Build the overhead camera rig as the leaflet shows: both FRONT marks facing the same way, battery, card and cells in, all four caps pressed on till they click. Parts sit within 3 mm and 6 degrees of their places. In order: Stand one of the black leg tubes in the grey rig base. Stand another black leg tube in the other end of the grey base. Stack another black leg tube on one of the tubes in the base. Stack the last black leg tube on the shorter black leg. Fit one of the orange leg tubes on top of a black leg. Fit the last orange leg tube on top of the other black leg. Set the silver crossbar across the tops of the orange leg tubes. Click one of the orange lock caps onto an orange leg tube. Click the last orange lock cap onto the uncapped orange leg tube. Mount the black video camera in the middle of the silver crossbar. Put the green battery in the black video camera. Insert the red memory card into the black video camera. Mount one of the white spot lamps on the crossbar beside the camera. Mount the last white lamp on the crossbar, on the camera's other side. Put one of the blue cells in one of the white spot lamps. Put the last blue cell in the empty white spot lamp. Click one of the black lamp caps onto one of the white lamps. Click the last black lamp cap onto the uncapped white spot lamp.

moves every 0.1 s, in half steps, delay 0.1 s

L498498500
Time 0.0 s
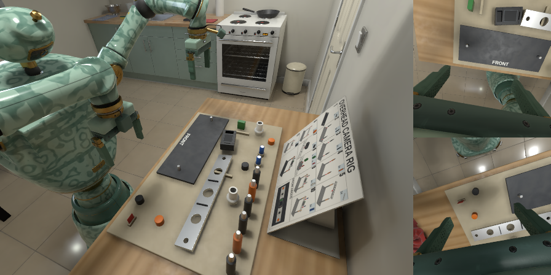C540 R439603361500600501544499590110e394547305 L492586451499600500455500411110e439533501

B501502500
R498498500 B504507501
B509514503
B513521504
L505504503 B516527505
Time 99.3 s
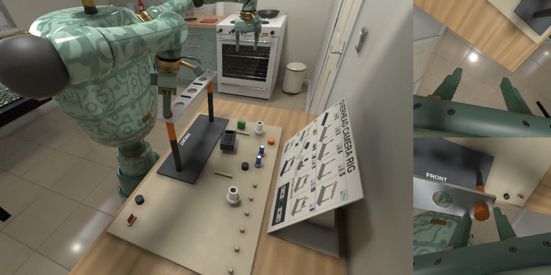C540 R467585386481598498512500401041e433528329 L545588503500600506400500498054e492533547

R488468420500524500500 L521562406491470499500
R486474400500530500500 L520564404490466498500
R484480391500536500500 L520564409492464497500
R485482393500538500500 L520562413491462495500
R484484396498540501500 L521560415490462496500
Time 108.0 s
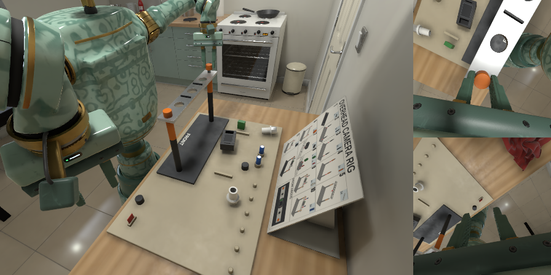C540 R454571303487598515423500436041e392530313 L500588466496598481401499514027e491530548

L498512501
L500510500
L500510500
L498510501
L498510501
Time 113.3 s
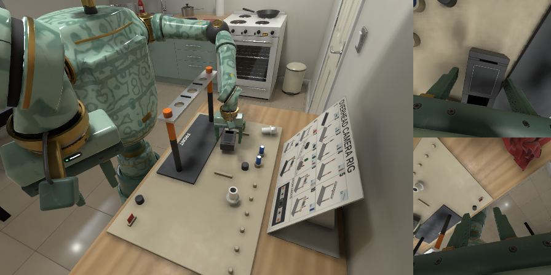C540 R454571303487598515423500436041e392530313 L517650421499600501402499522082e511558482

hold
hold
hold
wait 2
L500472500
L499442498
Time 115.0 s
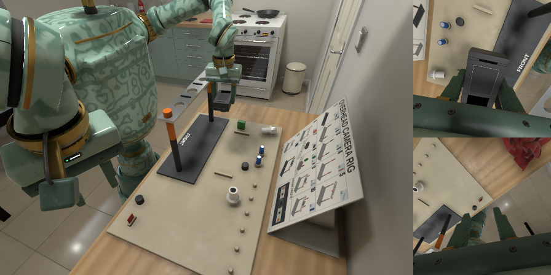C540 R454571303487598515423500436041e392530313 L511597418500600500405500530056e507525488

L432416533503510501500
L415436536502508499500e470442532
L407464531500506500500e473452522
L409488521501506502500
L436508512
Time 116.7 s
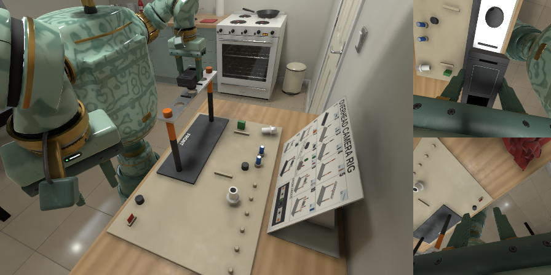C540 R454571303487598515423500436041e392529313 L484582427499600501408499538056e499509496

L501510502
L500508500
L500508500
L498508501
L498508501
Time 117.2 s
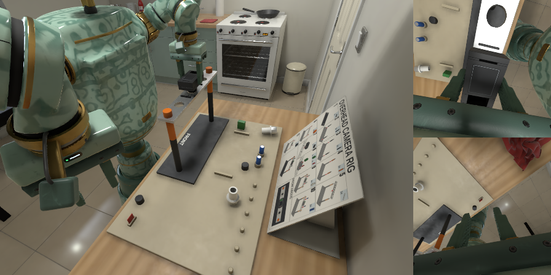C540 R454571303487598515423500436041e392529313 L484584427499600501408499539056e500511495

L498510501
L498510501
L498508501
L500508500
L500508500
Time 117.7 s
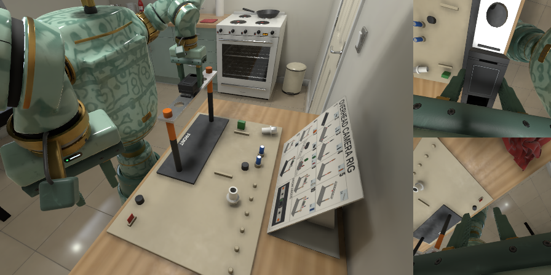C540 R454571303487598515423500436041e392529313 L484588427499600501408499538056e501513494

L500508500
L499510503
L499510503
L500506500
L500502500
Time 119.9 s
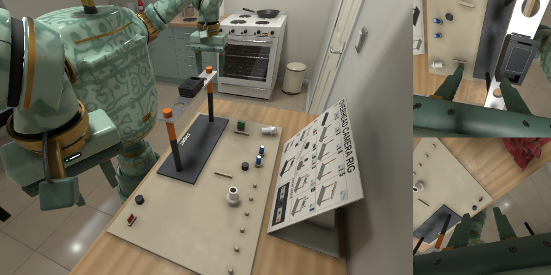C540 R454571303487598515423500436041e392529313 L506581430499600500408499540068e503517501

L571578524501504497500
L557588528e521554519
L548594532499502498500
L543596534499504498500
L536598535
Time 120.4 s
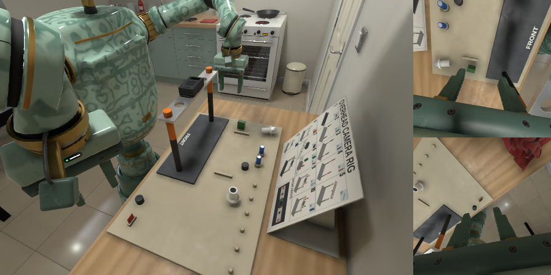C540 R454571303487598515423500436041e392530313 L522604437499600501410499543060e509532506

L535598537500504500500
L533598538
L532596539499504498500
L532594539
L529588538
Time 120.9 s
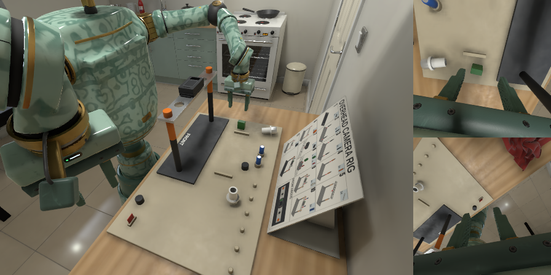C540 R454571303487598515423500436041e392530313 L531630447499600501411499546060e511549511

L525578533500502500500
L518556521
L508534509
L502514504
hold
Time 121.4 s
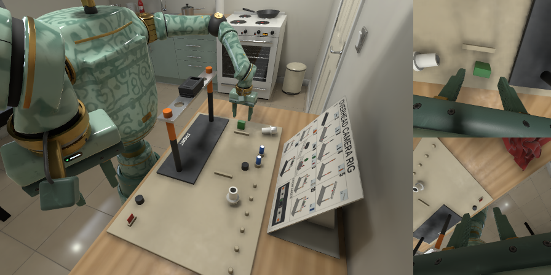C540 R454571303487598515423500436041e392530313 L535644452499600501411499547060e511558513

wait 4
L499498498
hold
hold
hold
L498514501e500502496
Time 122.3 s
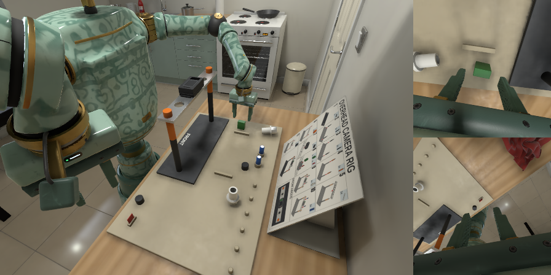C540 R454571303487598515423500436041e392530313 L535643452499600501411499546060e511558513

L498526501500502500500
L500532500
L500530500
L500524500
L498516501
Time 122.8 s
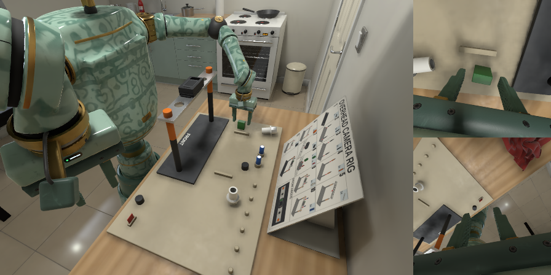C540 R454571303487598515423500436041e392529313 L535650452499600501412499547060e511561511

L498508501
hold
hold
L500498500500500500462
hold
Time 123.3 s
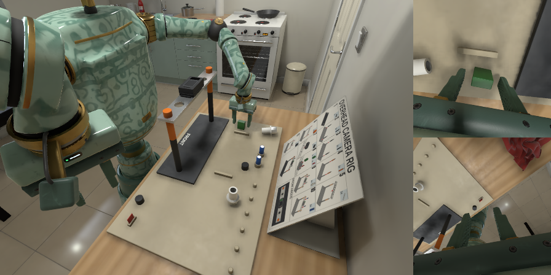C540 R454571303487598515423500436041e392529313 L534652452499600501412499547060e511562510

hold
hold
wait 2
L498474501
L495444498
L490414491
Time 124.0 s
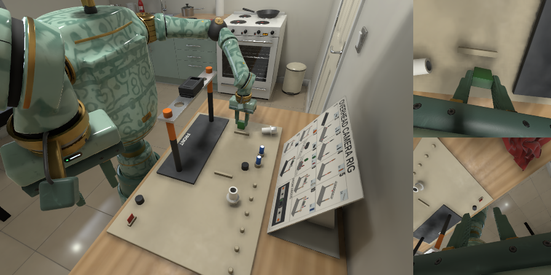C540 R454571303487598515423500436041e392529313 L535648452499600501412499547033e511559512

L483398485500500500500
L475392482498500501500e498434510
L469392483496498502500e495434509
L464392483496496502500e492436508
L461392484496496500500e488438512
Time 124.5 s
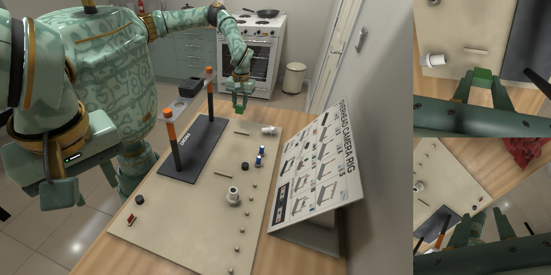C540 R454571303487598515423500436041e392530313 L530625448500600499412500547033e511546514

L455394486494496501500e485440515
L450396491492496501500e482444519
L446402495492496501500e478444520
L441400495492496501500
L433408496494496501500
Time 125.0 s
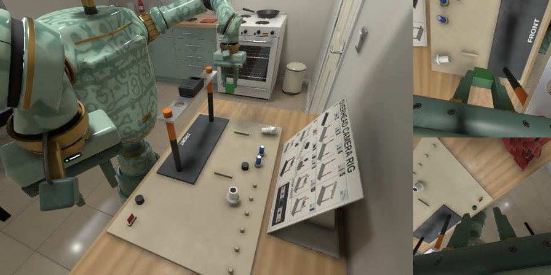C540 R454571303487598515423500436041e392529313 L517595445501600492410504543033e505527520

L426414494494494501500
L418424485494494502500
L412436477494496502500
L412458468494498501500
L422482464494498501500
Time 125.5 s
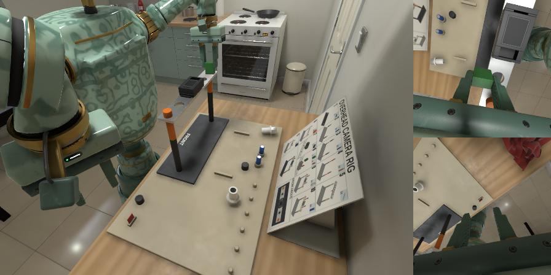C540 R454571303487598515423500436041e392530313 L499576442501599487408506539033e500516521

L448504470
L475514482
L491512493
hold
hold
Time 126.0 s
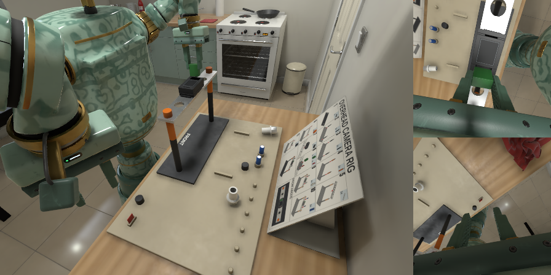C540 R454571303487598515423500436041e392530313 L487576436501599485408507538033e499513515

hold
hold
hold
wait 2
L500502500
L499504498502498499500
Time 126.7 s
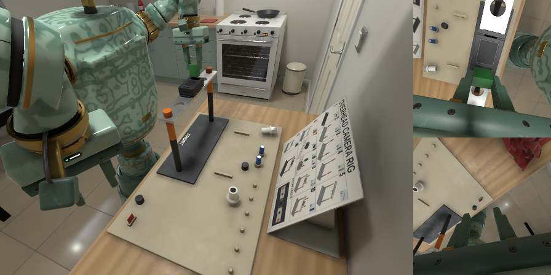C540 R453571303487598515423500436041e392530313 L487576436501599484408507538033e499513515

L499506498
L500506500
L499506503
L499504503
L498502501504500500500
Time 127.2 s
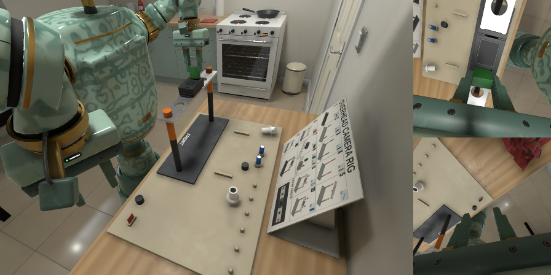C540 R454571303487598515423500436041e392530313 L487578435501599485407507537033e500513514

L498502501509500501500
L497502499518500501500
L498504496524500501500
L499504494518500501500
L500506496509500501500
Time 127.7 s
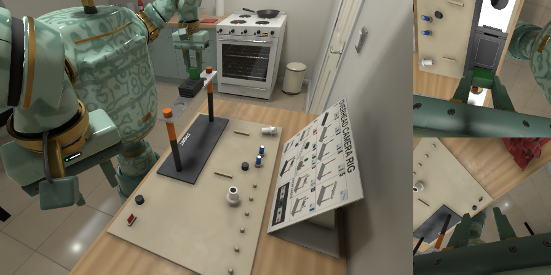C540 R453571303487598515423500436041e392530313 L487579435501600500407501538033e499509505

L500506500
hold
hold
hold
L500506500
L501510502
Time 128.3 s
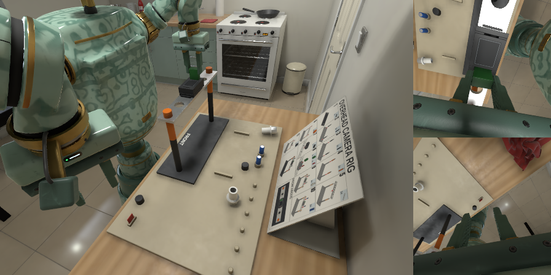C540 R453571303487598515423500436041e392530313 L487579434501600501407500538033e499509504

L499514503
L498516501
L500518500
L500520500
L501524502
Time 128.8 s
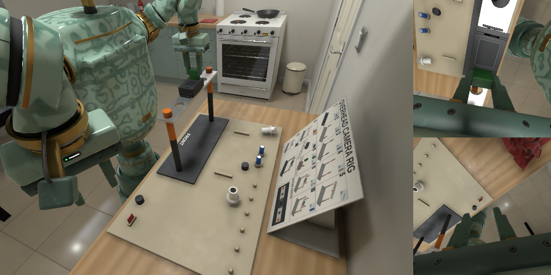C540 R453571303487598515423500436041e392530313 L487580435501600501407500538033e499510503

L501526502
L500524500
L500524500
L498524501
hold
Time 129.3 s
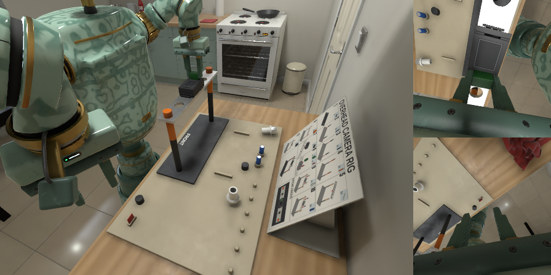C540 R453571303487598515423500436041e392530313 L487583434501600501407500538033e500511503

L502500499500500500500
L503500501
L500500500
hold
hold
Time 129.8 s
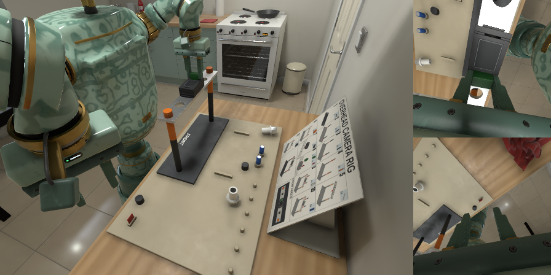C540 R454571303487598515423500436041e392530313 L487583434500600501407500538033e500511503

hold
L500500500500500500513
L499500503501500502500
L499500503
hold
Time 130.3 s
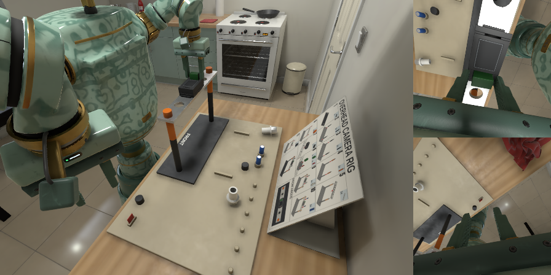C540 R454571303487598515423500436041e392530313 L487583435500600502407499538046e500512503

R498500501500500500488
R501510506500502500500 L500484500
R504526516499506498500 L498464501499500498500
R509554527497514497500 L505458511
R510584533494524496500 L515466526
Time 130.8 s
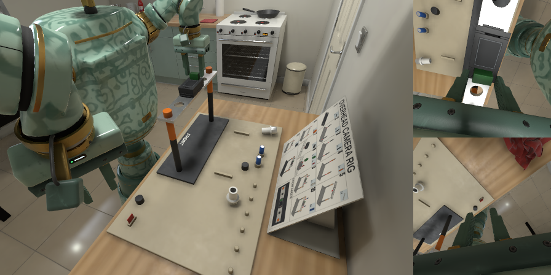C540 R454575305488598514422500438029e391533311 L487579435501600501407500538046e498509505

R511598537491532495500 L534484549
R510600535491536493500 L552502571
R507596536491538493500 L562514585
R501590534489538494500 L565520586
R498584531489538494500 L566520585
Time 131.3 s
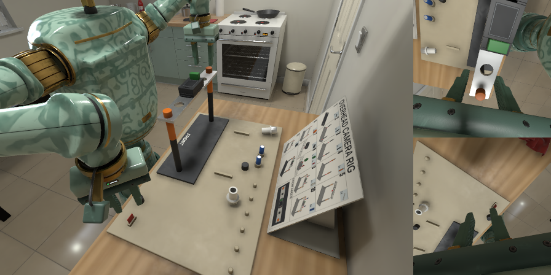C540 R457600314496600508407499464029e387546309 L499577451500600500407500538046e498516525

R495584530490538496500 L568520584
R491582530488538497500e497522499 L568520584
R485580532488538498500e502516499 L568518584
R478578535488538498500 L571512585
R470578537488538498500 L571510585503500501500
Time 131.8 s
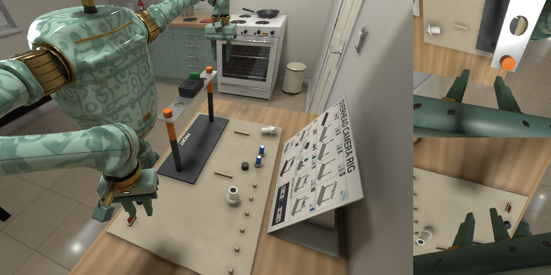C540 R455620321500600498400499495029e386551309 L515582471500600500407500538046e495526540

R458576540487538501500 L569506586
R444574543488538503500 L565502587
R434562543490534502500 L557498582
R426550540492530501500 L548496573
R437536531494522501500 L533496553
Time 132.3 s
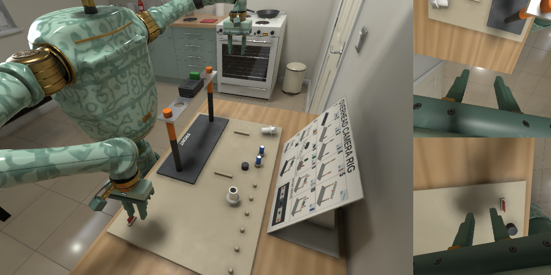C540 R443639332496599488404500528029e386557309 L532583493499600501408499538046e490535550

R462524518496514502500 L520498533
R482514508 L511500517
hold
L500498500500500500500
hold
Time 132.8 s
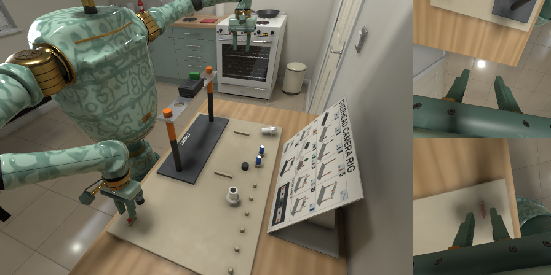C540 R434645337494599485408500539029e383560309 L537583501499600501407499538046e488537553

hold
hold
hold
R500516500
R498530501
R499530503
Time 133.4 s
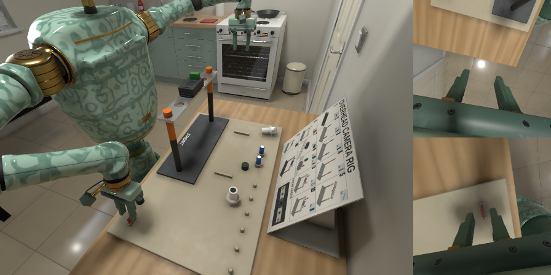C540 R434648337494599485408500539029e383561309 L537583501499600501407499538046e488537553

R501520502
R500510500
hold
hold
R500498500500500500471
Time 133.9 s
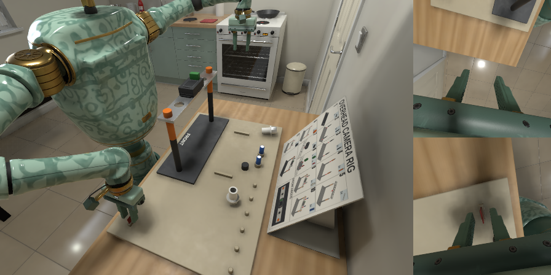C540 R434651337494599485408500539029e385562309 L537583501499600501407499538046e488537553

hold
hold
hold
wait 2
R503478501500498500500
R510454502500494500500e497476497
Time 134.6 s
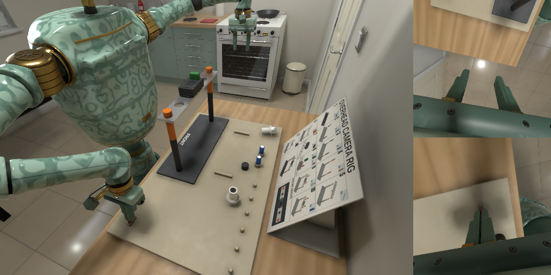C540 R434651337494599485408500539001e385562309 L537583501499600501407499538046e488537553

R534436507502486499500
R556426515502478499500
R570424522502472499500
R576422526502468499500
R576426531503466501500
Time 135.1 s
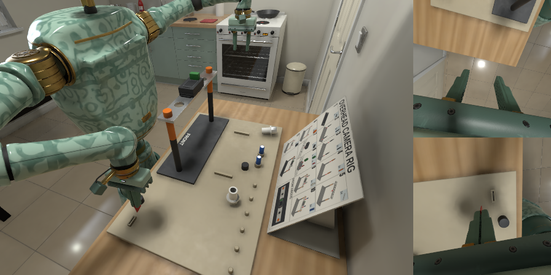C540 R446633340497599486402500521001e394555309 L537583501499600501407499538046e488537553

R574428536503464501500
R569430540502462499500
R564434544502462499500
R562438548502462499500
R556440550503462501500e560458524
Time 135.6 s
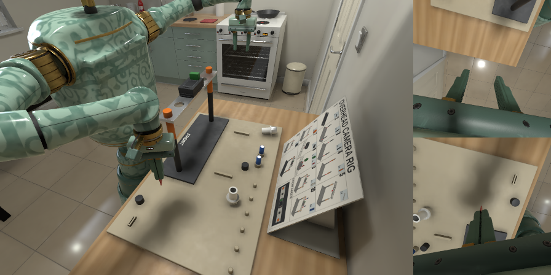C540 R465615351501599488401500487001e412546313 L537583501499600501407499538046e488537553

R551440554503462501500
R548440558504462500500
R544444562504462500500
R538444564502462499500
R534444570502462499500
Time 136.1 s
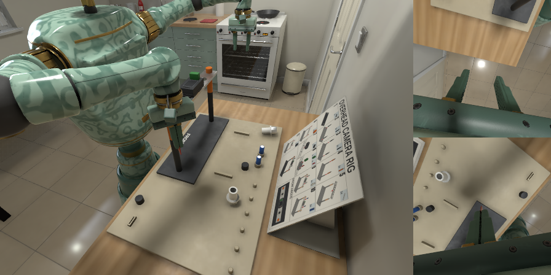C540 R479599366504600491411500454001e427536322 L537583501499600501407499538046e488537553

R529444574503462501500
R523446579503462501500
R516448584503462501500
R510448591503464501500
R503448594503464501500
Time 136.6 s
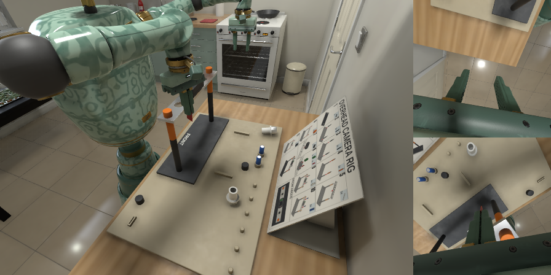C540 R485586384506600495431500428001e437528332 L537583501499600501407499538046e488537553

R495452600503464501500
R488460599503468501500
R483472592501472502500
R480484580501478502500
R483500553503486501500
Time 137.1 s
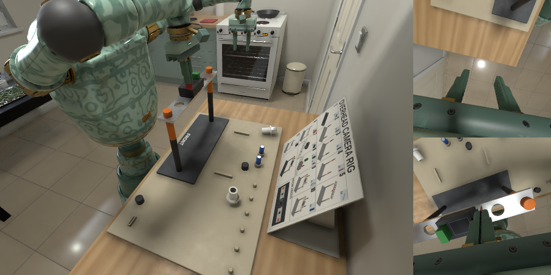C540 R484575410506600497456500410001e447521348 L537583501499600501407499538046e488537553

R489510526503492501500
R495510509
hold
hold
hold
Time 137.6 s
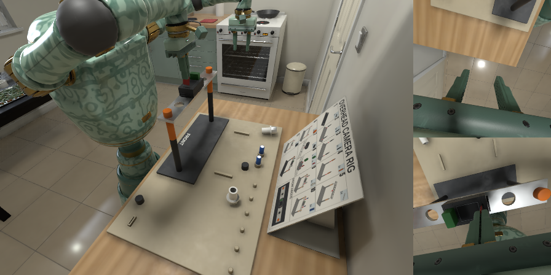C540 R482576417505600499462501407001e450521353 L537583501499600501407499538046e488537553

hold
hold
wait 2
R498502496
R498506494499498498500
R498506496
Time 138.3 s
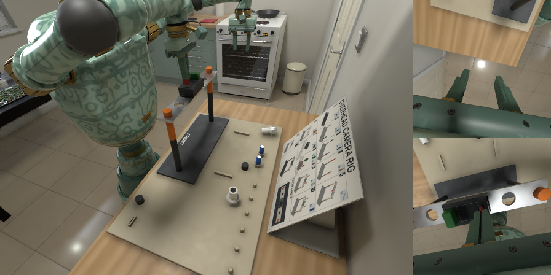C540 R482576417505600499462501407001e450521353 L537583501499600501407499538046e488537553

R499506498
R500506500
R500506500
R500502500499500498500
R498502501498500494500
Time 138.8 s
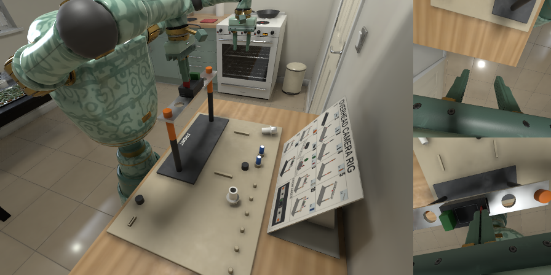C540 R482578417506600499463501407001e450522352 L537583501499600501407499538046e488537553

R496502502495500487500
R496502500493500483500
R496504500495500489500
R498506501
hold
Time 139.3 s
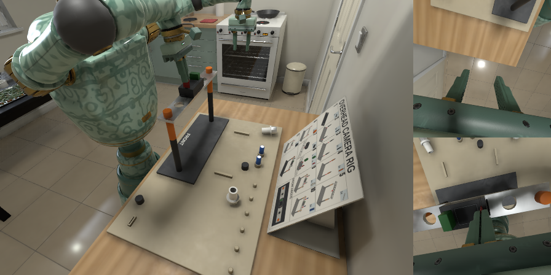C540 R481578417515599495463501407001e449521352 L537583501499600501407499538046e488537553

L500500500
hold
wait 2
R497508499
R497512499
R500514500
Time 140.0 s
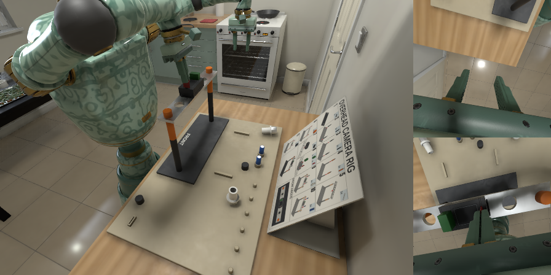C540 R481579417515599495463501407001e450521352 L537583501499600501407499538046e488537553

R500516500
R500516500
R500518500
R500518500
R499518498
